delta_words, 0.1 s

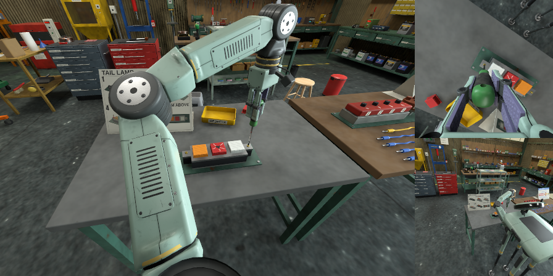R 166 279 472, 1 100 1, -77 2 -64, 31. Base. Head -7 40. Camera 496, 0 64 77, 100 0 0

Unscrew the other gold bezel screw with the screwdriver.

R right 1 down 3 away 2 ccw 32 close 4
